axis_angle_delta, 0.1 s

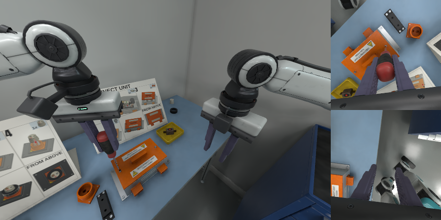R 349 -201 1028, 0 0 -100, -85 -53 0, 42. L 388 125 1067, 2 0 -100, 1 100 0, 29. Base. Camera 157 -13 1340, 82 -12 -57, -14 -99 0

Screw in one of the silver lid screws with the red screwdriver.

right position: 0.0 0.0 0.0; rotation: -0.34 0.93 -0.09 0.1
left position: 0.0 0.0 -0.2; rotation: 0.00 0.00 1.00 0.2; gripper: 0.0
base: 0.0 0.0 0.0
